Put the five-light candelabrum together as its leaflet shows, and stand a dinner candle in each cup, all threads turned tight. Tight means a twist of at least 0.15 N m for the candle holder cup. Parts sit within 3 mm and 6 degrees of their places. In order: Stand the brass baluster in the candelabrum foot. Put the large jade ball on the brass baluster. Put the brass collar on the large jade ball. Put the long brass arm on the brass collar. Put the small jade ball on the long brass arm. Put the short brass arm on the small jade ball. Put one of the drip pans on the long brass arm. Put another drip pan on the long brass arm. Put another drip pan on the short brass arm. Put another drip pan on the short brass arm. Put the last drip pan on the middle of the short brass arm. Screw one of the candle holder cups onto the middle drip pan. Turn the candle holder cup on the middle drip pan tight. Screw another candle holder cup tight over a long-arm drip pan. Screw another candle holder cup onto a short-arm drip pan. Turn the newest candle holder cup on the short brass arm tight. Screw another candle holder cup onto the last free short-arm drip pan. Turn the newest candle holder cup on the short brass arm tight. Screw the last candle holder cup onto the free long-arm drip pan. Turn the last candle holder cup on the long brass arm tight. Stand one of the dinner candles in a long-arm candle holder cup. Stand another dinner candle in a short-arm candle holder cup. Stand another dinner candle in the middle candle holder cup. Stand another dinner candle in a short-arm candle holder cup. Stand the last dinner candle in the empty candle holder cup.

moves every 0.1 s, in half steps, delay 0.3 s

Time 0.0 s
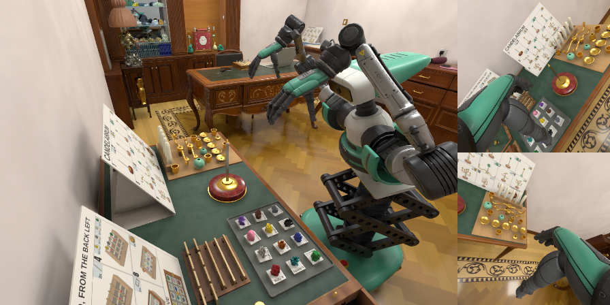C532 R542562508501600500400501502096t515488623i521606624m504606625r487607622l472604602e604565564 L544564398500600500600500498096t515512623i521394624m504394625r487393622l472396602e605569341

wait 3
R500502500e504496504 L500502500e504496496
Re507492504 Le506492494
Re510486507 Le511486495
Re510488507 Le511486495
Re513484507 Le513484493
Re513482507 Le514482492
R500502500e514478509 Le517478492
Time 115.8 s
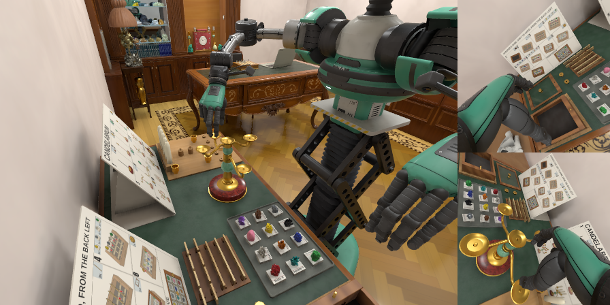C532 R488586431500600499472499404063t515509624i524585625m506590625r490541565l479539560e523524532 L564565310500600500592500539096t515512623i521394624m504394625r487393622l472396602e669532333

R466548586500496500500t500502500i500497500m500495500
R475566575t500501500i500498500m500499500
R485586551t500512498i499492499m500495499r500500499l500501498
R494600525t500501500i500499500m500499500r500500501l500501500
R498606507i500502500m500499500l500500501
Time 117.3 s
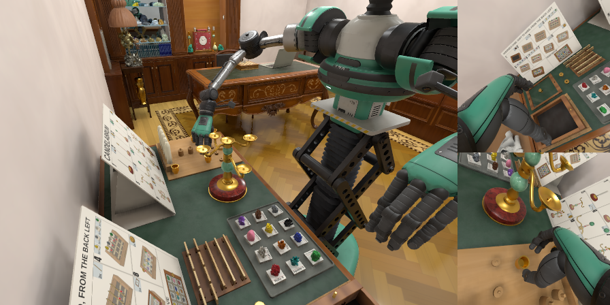C532 R477625457500600500474500403042t515518624i524575625m506575625r490541566l478539560e527536537 L564565310500600500592500539096t515512623i521394624m504394625r487393622l472396602e669532333

R503544500500498500500
R500526500
R500510500
hold
hold
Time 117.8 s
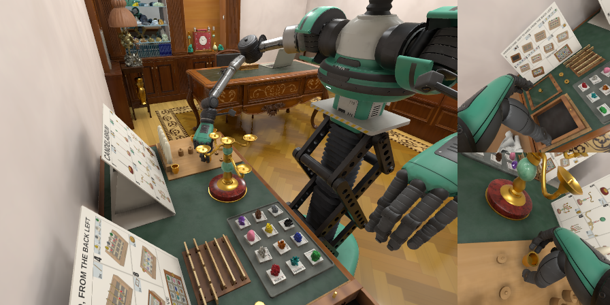C532 R478635457500600501475501403042t515518624i524575625m506575625r490541566l478539560e527541534 L564565310500600500592500539096t515512623i521394624m504394625r487393622l472396602e669532333

Rt500505500i500495500m500495500
Rt500511500i500489500m500490500
Rt500510498i500495499m500496499r500500499l501500499
Rt499500500i500499500m500499500
Rt500498500i500497500m500497500
Rt501514497i499491499m500492498r500500499l500500499
Rt503532489i498483495m499484494r500500497l500500498
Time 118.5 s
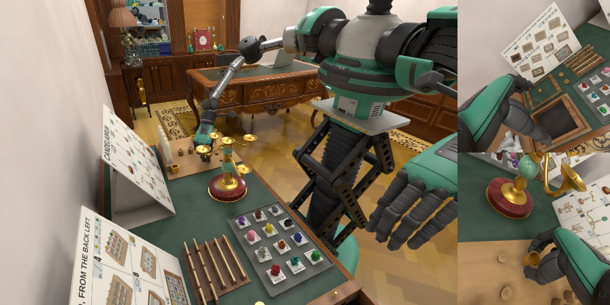C532 R478635457500600501475500403026t515528624i524568625m506569625r490541566l479539560e527541534 L564565310500600500592500539096t515512623i521394624m504394625r487393622l472396602e669532333

Rt505540481i497481492m499481491l500500497
R500484500t504533485i498482493m499483492r500500497
R500454500t503530487i498482494m500483493r500500497l501501498
R500420500t502526490i498484495m500485494l501501498
R499396501t501521493i498488497m501489496r500500497l501501498e509452530
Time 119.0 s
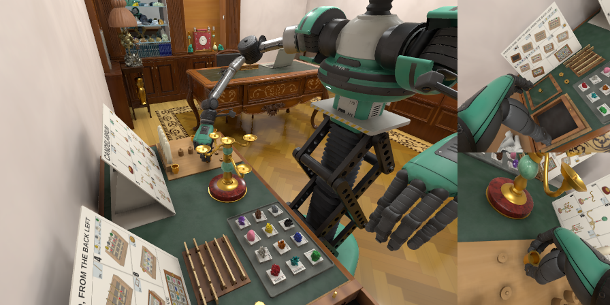C532 R478635457500600501475501403020t516531623i523565625m505565624r490540563l479539557e527541535 L564565310500600500592500539096t515512623i521394624m504394625r487393622l472396602e669532333

R500384500t501517495i498490497m500491497l500500498e512450530
R499380499t500512497i499492498m501493498r500501497l500500498e514458526
R503384492501496499500t500509497i499494498m500495498l500500498e512462521
R509394480501486499500t500508498i499496499m500496499r500501498l500501498
R518416466501466499500t500507498r500501498
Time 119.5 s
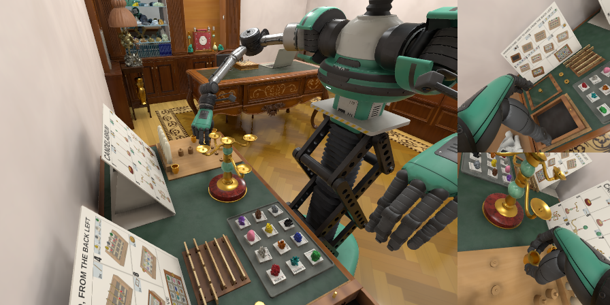C532 R478612457500600500475500403021t515529624i524565625m506565625r490540559l479540553e530530542 L564565310500600500592500539096t515512623i521394624m504394625r487393622l472396602e669532333

R521438455500442500500t500510498i499495499m500495499l500501499
R526458447499426499500t500512497i499494498m500494498r499501499
R531468440499420499500t501514496i499492498m500492497r499501499
R529470438499420499500i499493498m500493497
R526476444499422499500t501513497r500501500e456500412
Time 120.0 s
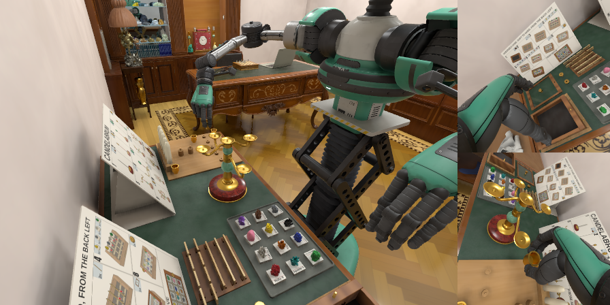C532 R482590450499600501504501400022t515528624i524565625m506565625r490542556l478541551e526526537 L564565310500600500592500539096t515512623i521394624m504394625r487393622l472396602e669532333

R522480454500422500500e463496413
R518482461500420500500e469496408
R519484459501420499500e475500402
R522476448499422499500t501511497i499494498m500494498e478494391
R529472435500422500500i499495499
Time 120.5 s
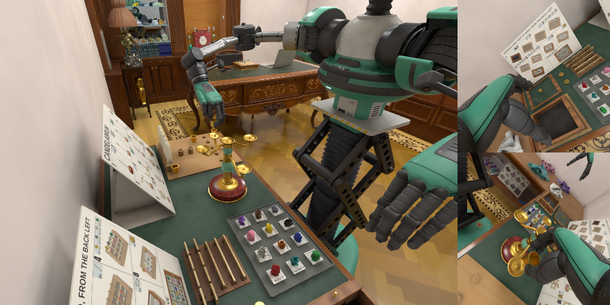C532 R488584436499600500567500426021t515528624i524564625m506565625r490543556l478541551e516527516 L564565310500600500592500539096t515512623i521394624m504394625r487393622l472396602e669532333

R535464421500422500500t501510498m500495499
R535464424500434500500
R526474441500452500500
R516484465500472500500t501508498i499496499m500496498
Rt500507498
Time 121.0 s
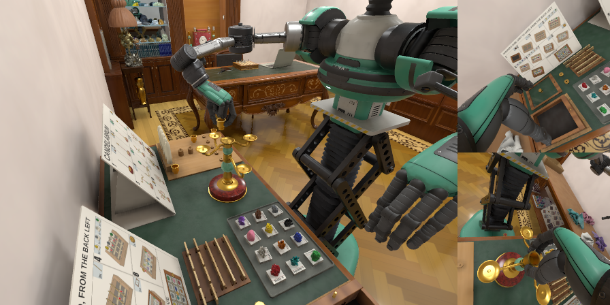C532 R495577420500600499599499486022t515528624i524565625m506565625r490543556l478541551e514525487 L564565310500600500592500539096t515512623i521394624m504394625r487393622l472396602e669532333

Rt500505499i500497499m500497499r500500501l500500501
R500498503500500500500r500499502
Rt500508498i499496499m500496499
hold
R500500500t501508498r500501499l501500500
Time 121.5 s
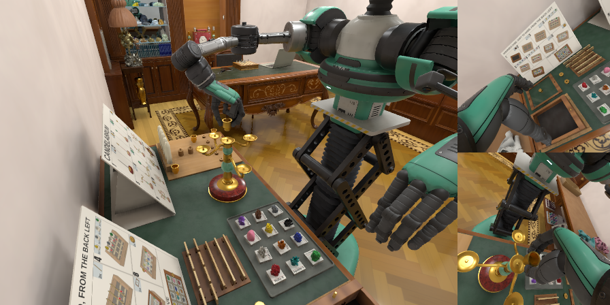C532 R498574414501600499600499504023t515527624i524565625m506565625r490543557l478541551e515524479 L564565310500600500592500539096t515512623i521394624m504394625r487393622l472396602e669532333

R500504500
R500520500
R500538500e501510499
R500542500t500508498
R500536500
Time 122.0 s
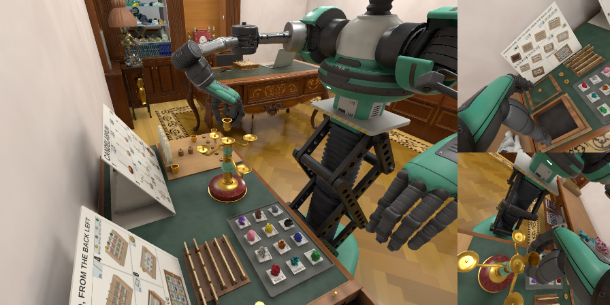C532 R499575413501600499600499504022t515528624i523565625m506565625r490543557l478542552e515525479 L564565310500600500592500539096t515512623i521394624m504394625r487393622l472396602e669532333

R500528500r500500499l500500499
R500520500
R500510500499500501500
R500504500
hold
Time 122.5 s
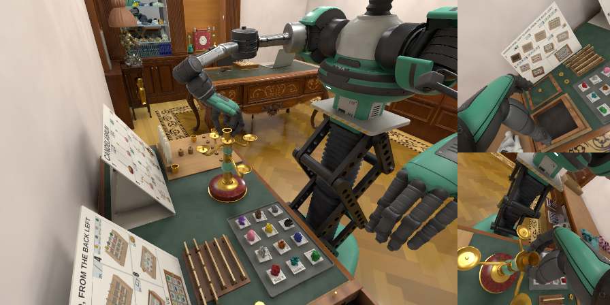C532 R498584413501600500600499504022t515528624i523565625m506565625r490543557l478542551e515528478 L564565310500600500592500539096t515512623i521394624m504394625r487393622l472396602e669532333

Rt500509498i499494498m500495498
R499500499500504500500
R499502499500524500500
R497502500500548500500t500510498i499493499m500494498
R497502500500578500500t500511497i499493498m500493498e489500578
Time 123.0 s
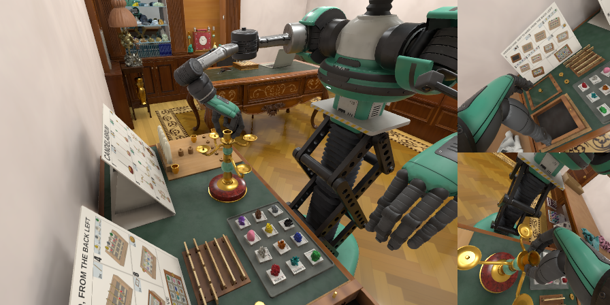C532 R499585414500600499600500503022t515529624i524565625m506565625r490543556l478542551e515528479 L564565310500600500592500539096t515512623i521394624m504394625r487393622l472396602e669532333

R496502501500602500500t500512497i499492498
R497502503500616500500t500510497i499493498m500494498
R499502501500618500500i499494499e506488616
R499502501500616500500t500509498
R499502501499612501500e515462585
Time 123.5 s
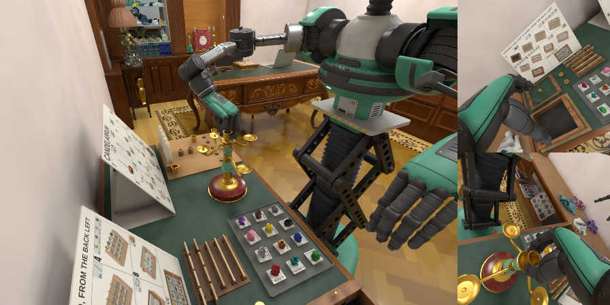C532 R498585414500600500579500439021t515529624i524565625m506565625r490543556l478542551e513529499 L564565310500600500592500539096t515512623i521394624m504394625r487393622l472396602e669532333

R500502503499600501500m500495498e515450558
R500502503497588500500t500509498
R500502503499580499500t500508498i499495498
R501502501500578500500t500507499m500496499
R501502501500578500500i499495499e501494501
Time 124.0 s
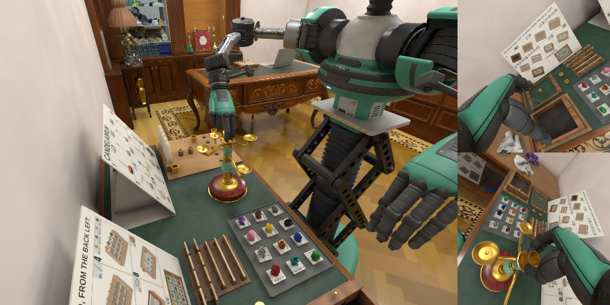C532 R498585414500600500500500400022t515528624i524565626m507565625r490543556l478542551e517519517 L564565310500600500592500539096t515512623i521394624m504394625r487393622l472396602e669532333

R501502501500580500500t501509498i499494499m500494498
R501502501500590500500
R501502499501602501500t502506499i499496499m499496499e485500445
R501502499501612501500t501505499l500500501
R501502499501616501500t501504499r500500501e483502408
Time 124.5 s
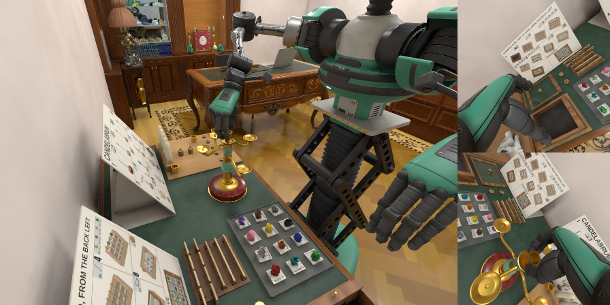C532 R499585414501600499436500423022t515529624i524565626m507566625r490543556l478542551e516516517 L564565310500600500592500539096t515512623i521394624m504394625r487393622l472396602e669532333

R501502499500616500500t501504499i499497499m500497499r500499502l501499502
R501502499503616500500r500499503l501499502e495512394
R501502499503616500500t501506499i499497499
R501502499504618499500t502508498i499496499m500496499e512506391
R501502499503618497500t502509498r500501499l500501499e520480394
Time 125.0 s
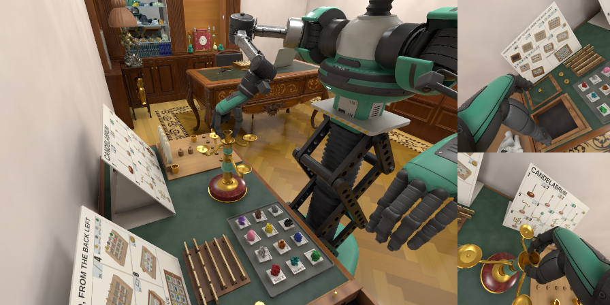C532 R499585414501600498401501511023t515527624i524565625m506565625r490542558l478541553e513518495 L564565310500600500592500539096t515512623i521394624m504394625r487393622l472396602e669532333

R501500499501614499500t502510498i499495499m500495499r500501498e521484413
R501500499503580500500t502509498r500501497l500501498
R501500499501536499500m500495498
Rt502507498i499496499m500496498
Rt502506498
